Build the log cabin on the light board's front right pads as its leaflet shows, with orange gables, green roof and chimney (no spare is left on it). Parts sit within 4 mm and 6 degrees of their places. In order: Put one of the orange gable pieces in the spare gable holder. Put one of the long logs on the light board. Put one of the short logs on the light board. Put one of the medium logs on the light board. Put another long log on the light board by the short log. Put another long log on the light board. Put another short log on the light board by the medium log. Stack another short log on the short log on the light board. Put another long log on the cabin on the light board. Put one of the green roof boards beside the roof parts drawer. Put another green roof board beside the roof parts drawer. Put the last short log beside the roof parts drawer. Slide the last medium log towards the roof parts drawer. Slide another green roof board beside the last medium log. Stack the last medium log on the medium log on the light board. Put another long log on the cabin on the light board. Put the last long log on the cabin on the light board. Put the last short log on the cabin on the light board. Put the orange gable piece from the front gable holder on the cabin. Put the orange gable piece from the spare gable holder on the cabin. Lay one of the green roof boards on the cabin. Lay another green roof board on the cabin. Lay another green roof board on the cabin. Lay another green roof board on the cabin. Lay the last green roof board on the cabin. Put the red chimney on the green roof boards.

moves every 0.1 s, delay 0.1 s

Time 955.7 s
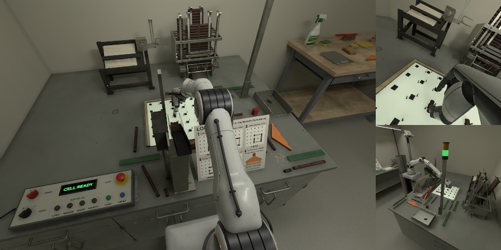C547 R479695466479598500479495598028t521532676i522602678m509562605r486557594l470555584e520588344 E488547

hold
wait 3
R500500499
R499500499
hold
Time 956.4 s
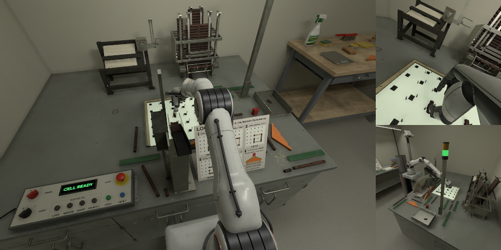C547 R479695466479598501479495598028t521532676i522602678m509562605r486557594l470555584e520588344 E488547

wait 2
Rt500498501i500502501
Rt500489503i499513503
Rt500476503i499527502
Rt500463500i500539498
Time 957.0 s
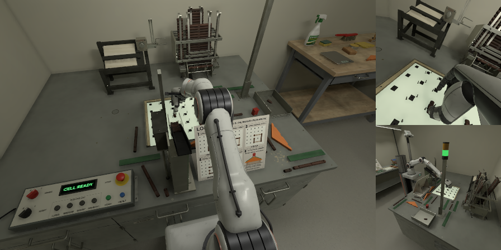C547 R478695466479598501479495598039t521525678i521610680m509562605r486557594l470555584e519588344 E488547

Rt501469498
Rt500475496i501520496
Rt500488497
hold
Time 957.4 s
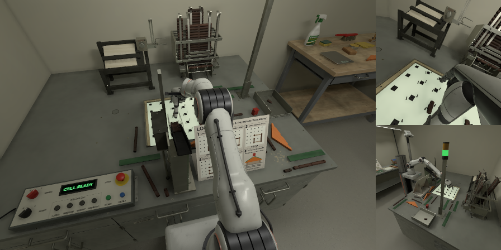C547 R478695466479598501479495598095t521488676i521647677m509562605r486557594l470555584e519588344 E488547

hold
R509498497497506503500t500507501i500494501
R519497496493513506500t500511501i500489501
R530496495489520509500t500512501i500488501
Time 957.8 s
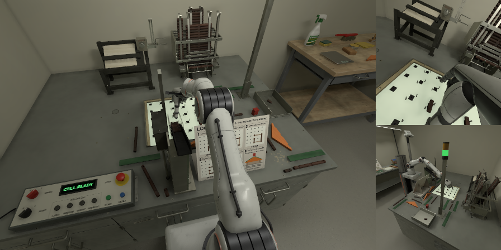C547 R481695465476597499485498599092t522489676i522642678m509562605r486557594l470555584e520587343 E488547

R537495494486525510500t500512500i500491499
R540495493485528510500t500512500i500491499
R541496492484529510500t500512500i500489500
R540496492485530509500t500512500i500488500
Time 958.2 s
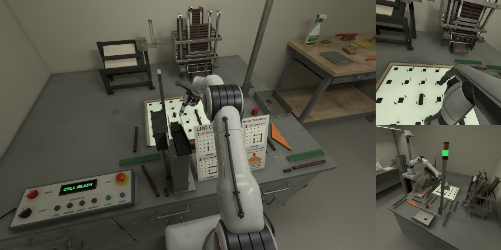C547 R495693463458591492522519596069t522504677i522628678m509562605r486557594l470555584e526584343 E488547

R540495491485530508500t500512500i500487500
R539496490485530507500t500510500i500488496
R538496490486530507500t500509496i500488488
R537495489486531506500t500509490i502488480
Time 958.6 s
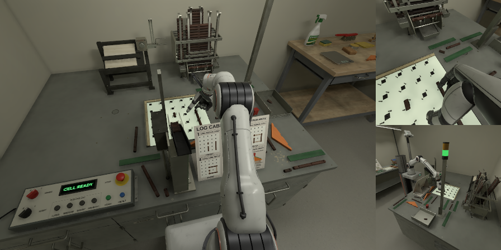C547 R512691459443582497557543570047t522518677i522611676m509562605r486557594l470555584e532581342 E488547

R537495488486531506500t501510483i502490483
R537496488486531506500t501507485i502490490
R537496487486531505500t500503491i501490497
R534495487487531505500t501506494i501494500
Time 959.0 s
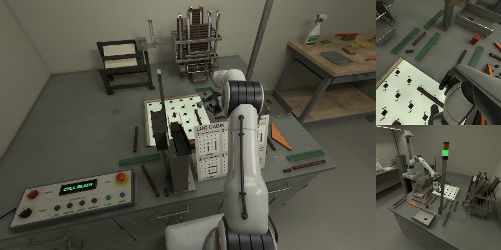C547 R528689455436576511575560526028t523530659i524597656m509562605r486557594l470555584e537579341 E488547

R534494487487532505500t501511496i500495500
R533494486487532504500
R533494486487532504500t501508499i500498500
R531493487488532504500t500496499i500498499
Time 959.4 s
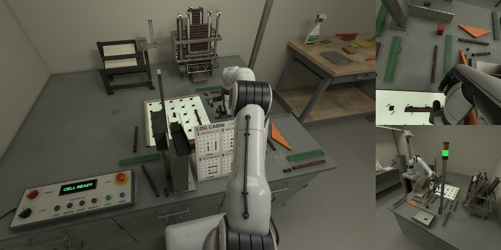C547 R543687451440574529571567476015t524540655i524591656m509562605r486557594l470555584e543579340 E488547

R531493487488532504500t500497499i501496499m500500498r500500498l500500499
R531493487488532503500t500501500i500499500m499500500r500499500l500500501
R531495485488532503500t500503500i500499500l501500500
R532497482488532504500t501506499i500497499m500500498r500500498l501501498
